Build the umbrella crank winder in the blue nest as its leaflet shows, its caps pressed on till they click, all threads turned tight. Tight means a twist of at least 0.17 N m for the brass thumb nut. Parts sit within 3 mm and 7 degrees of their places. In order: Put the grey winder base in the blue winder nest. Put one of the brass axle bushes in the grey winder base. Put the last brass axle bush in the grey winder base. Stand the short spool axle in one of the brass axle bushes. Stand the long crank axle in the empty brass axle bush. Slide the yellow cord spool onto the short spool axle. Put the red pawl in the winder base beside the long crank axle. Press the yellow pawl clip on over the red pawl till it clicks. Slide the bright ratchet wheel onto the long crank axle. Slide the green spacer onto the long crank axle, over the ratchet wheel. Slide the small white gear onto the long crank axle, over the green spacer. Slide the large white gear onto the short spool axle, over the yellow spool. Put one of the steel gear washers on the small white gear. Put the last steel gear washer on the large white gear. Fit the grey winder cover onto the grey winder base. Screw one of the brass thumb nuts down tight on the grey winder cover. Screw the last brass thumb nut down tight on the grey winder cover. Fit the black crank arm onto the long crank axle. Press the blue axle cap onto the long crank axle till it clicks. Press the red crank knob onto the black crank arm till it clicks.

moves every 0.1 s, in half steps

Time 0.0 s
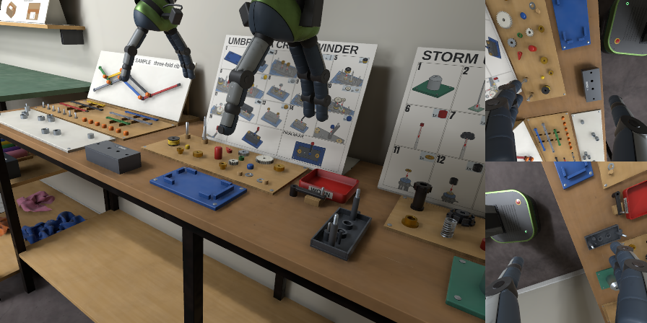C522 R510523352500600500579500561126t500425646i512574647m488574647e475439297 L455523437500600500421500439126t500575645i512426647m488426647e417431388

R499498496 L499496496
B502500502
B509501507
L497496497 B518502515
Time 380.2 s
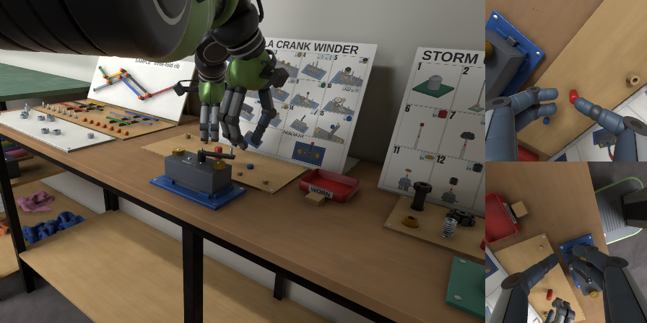C522 R506544392500600499421499439020t500481645i512518647m488518647e477491297 L486560436499600500499500600022t500520630i512481631m488481630e409488379

R615500445502528499500 L616520455499510498500
R615500445502528499500 L610518456499510498500
R616498446501528497500 L594514461499508498500
R614498447501528497500 L570510471499506498500
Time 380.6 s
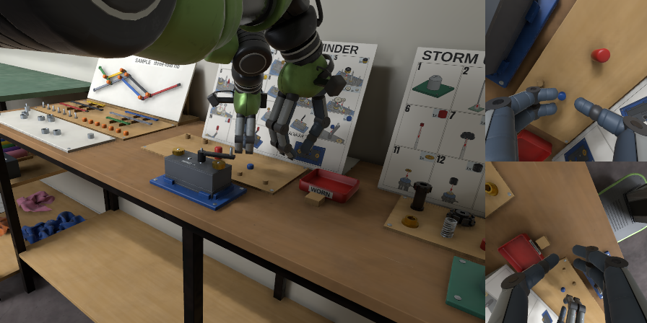C522 R526544382499600500412499453020t500481645i512518647m488518647e474491296 L505564429499600500505500600022t500520630i512481631m488481630e425482383

R596506455501526497500 L542506481
R569520467499522498500 L520502491
R538524481499516498500
hold
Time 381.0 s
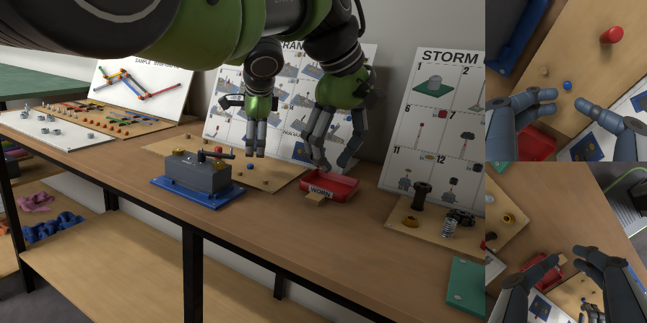C522 R538547377499600500406499465020t500481645i512518647m488518647e474491299 L509564427500600500506500600022t500520630i512481631m488481630e431479383

R503506497
hold
hold
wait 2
L496498502
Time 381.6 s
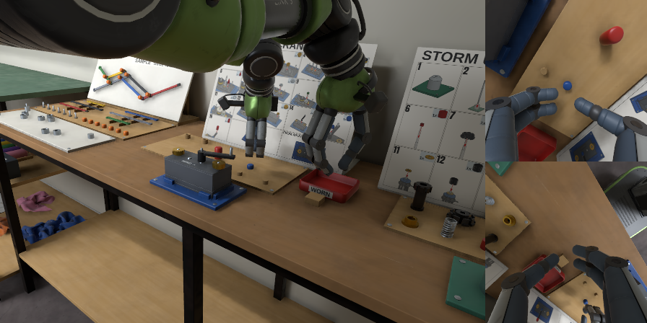C522 R538548377500600500406500465020t500481645i512518647m488518647e474491299 L509564427500600500506500600022t500520630i512481631m488481630e431479383

R496498502
hold
L496500500
hold
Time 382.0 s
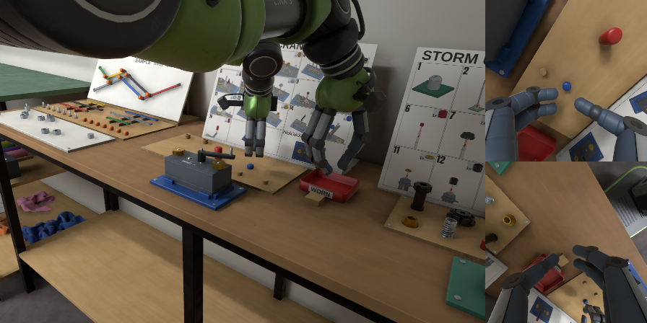C522 R538548377500600500406500465020t500481645i512518647m488518647e474491299 L508564428500600500506500600022t500520630i512481631m488481630e431479383

hold
hold
L499508498
L499520498
L499530498
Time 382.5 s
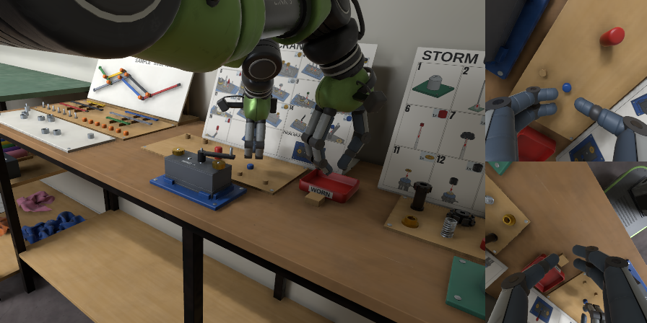C522 R538548377500600500406500465020t500481645i512518647m488518647e474491299 L508566428500600500506500600022t500520630i512481631m488481630e431479383

L497532499
L497530499
L497524499
L497516499
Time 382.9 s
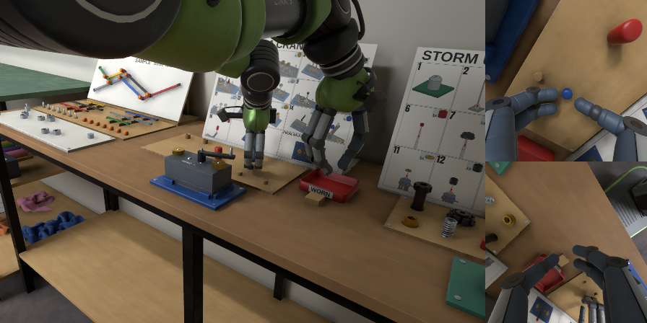C522 R538548377500600500406500465020t500481645i512518647m488518647e474491299 L508571428500600500506500600022t500520630i512481631m488481630e434477384

hold
hold
hold
Lt500496500i500504500m500504500
Lt500495500i500505500m500505500
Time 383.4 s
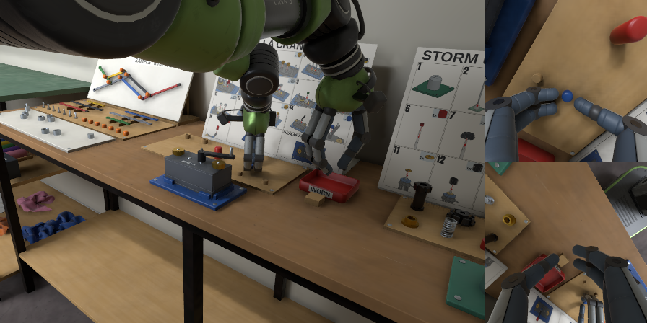C522 R538548377500600500406500465020t500481645i512518647m488518647e474491299 L508573428500600500506500600019t500518630i512483631m488482631e435477385

Lt500495500i500505500m500505500
Lt500495500i500505500m500505500
Lt500495500i500505500m500505500
Lt500495500i500505500m500505500
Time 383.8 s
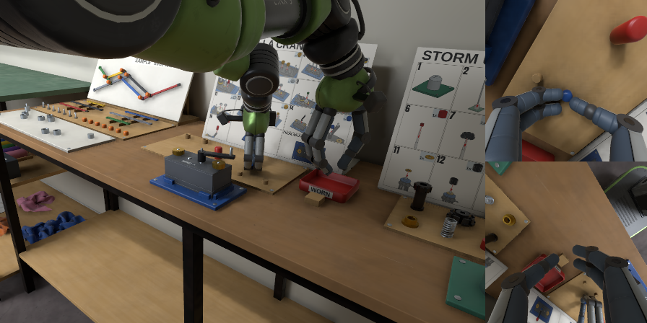C522 R538548377500600500406500465020t500481645i512518647m488518647e474491299 L508572428500600500506500600007t500512630i512488631m488488631e435477385

Lt500499500i500501500m500505500
Lt500501499i500500499m500505500
Lt500501499i500500499m500505500
Lt500498499i500502499m500500499
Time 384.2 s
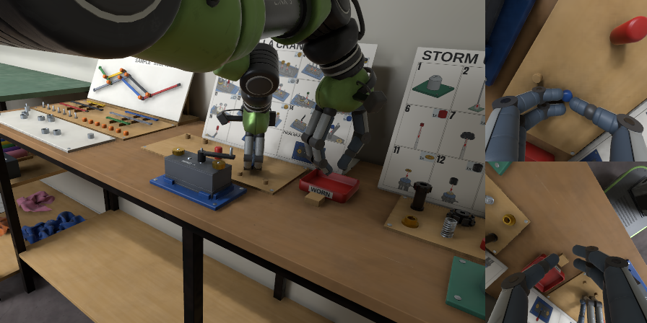C522 R538548377500600500406500465020t500481645i512518647m488518647e474491299 L508573428500600500506500600005t500513629i512488631m488494631e435477385

Lt500496499i500503499m500500499
hold
L497496499
L498486501
